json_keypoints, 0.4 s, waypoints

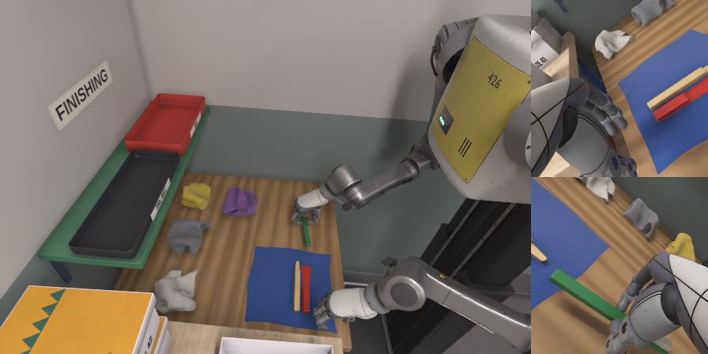R 377 -141 45, 0 0 -100, 99 13 0, 3, tips 17 37 122, 19 65 123, 7 48 70, -10 45 62. L 310 211 102, 0 0 -100, -100 0 0, 40, tips 14 -23 134, 25 -79 136, 6 -79 136, -12 -79 131. Base. Camera 495 572 885, 3 -75 -66, -100 -8 4
{"right": {"points": [377.3, -140.4, 164.9, 365.3, -142.2, 44.9, 388.3, -139.1, 44.8], "thumb": [17.5, 37.1, 121.9], "index": [19.0, 65.0, 123.5], "middle": [7.0, 48.0, 69.7], "ring": [-10.5, 45.0, 62.3]}, "left": {"points": [310.1, 210.7, 222.2, 279.8, 210.8, 102.3, 339.3, 210.6, 102.1], "thumb": [14.0, -22.9, 134.1], "index": [24.8, -78.5, 135.6], "middle": [6.2, -78.7, 135.7], "ring": [-11.7, -79.1, 131.5]}, "base": [0.0, 0.0, 0.000]}

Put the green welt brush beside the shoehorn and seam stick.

{"right": {"points": [380.4, 15.1, 163.9, 369.8, 14.8, 44.0, 389.8, 15.3, 43.9], "thumb": [17.8, 41.9, 120.7], "index": [19.7, 60.0, 121.6], "middle": [6.9, 48.0, 69.6], "ring": [-10.5, 44.6, 62.6]}, "left": {"points": [310.4, 210.6, 222.0, 280.1, 210.7, 102.1, 339.7, 210.5, 101.9], "thumb": [14.1, -22.7, 134.1]}}
